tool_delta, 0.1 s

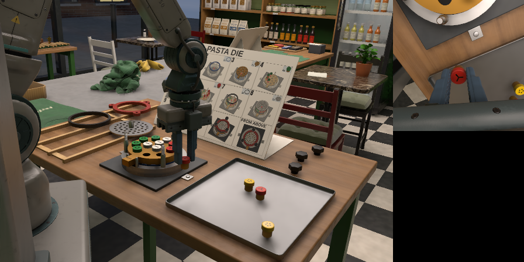R -14 352 748, 2 100 -2, 84 0 54, 22. Base. Camera 437, 1 36 93, 100 -3 0

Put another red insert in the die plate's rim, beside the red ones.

R547498464502495538478 B500500500
